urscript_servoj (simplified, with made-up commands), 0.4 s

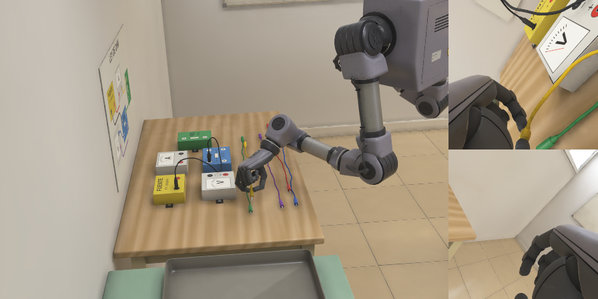R joints 1 14 131 0 -84 14, 469 -340 210, 20 -8 -98, 97 -15 21, 11, tips 16 28 108, 23 65 109, 5 44 74, -11 40 66, -27 38 59. L joints -18 0 113 -47 -88 49, 281 404 53, -28 29 -91, -55 -83 -9, 0, tips 14 -35 108, 22 -56 110, 5 -45 63, -12 -42 56, -28 -39 51. Torso joints 599. Base. Camera -792 1485 918, 67 -61 -42, -69 -72 -6
right: servoj([0.0146, 0.2390, 2.2809, 0.0030, -1.4595, 0.2489])
right: rq_move(226)
right: set_thumb([0.016, 0.028, 0.108])
right: set_index([0.023, 0.065, 0.109])
right: set_middle([0.005, 0.044, 0.074])
right: set_ring([-0.011, 0.040, 0.066])
right: set_little([-0.027, 0.038, 0.059])
left: servoj([-0.3158, 0.0086, 1.9754, -0.8120, -1.5325, 0.8515])
left: rq_move(255)
left: set_thumb([0.014, -0.035, 0.108])
left: set_index([0.022, -0.056, 0.110])
left: set_middle([0.005, -0.045, 0.063])
left: set_ring([-0.012, -0.042, 0.056])
left: set_little([-0.028, -0.039, 0.051])
set_torso([0.599])
set_base([0.000, 0.000, 0.0000])

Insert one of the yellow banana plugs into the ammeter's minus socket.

right: servoj([0.0140, 0.2403, 2.2811, 0.0040, -1.4595, 0.2497])
right: set_little([-0.027, 0.038, 0.058])
left: servoj([-0.2553, -0.0221, 2.0997, -0.5253, -1.4581, 0.8966])
left: set_thumb([0.017, -0.044, 0.105])
left: set_index([0.021, -0.046, 0.104])
left: set_middle([0.005, -0.044, 0.063])
left: set_ring([-0.012, -0.043, 0.055])
left: set_little([-0.027, -0.040, 0.051])
set_base([0.000, 0.000, -0.0001])
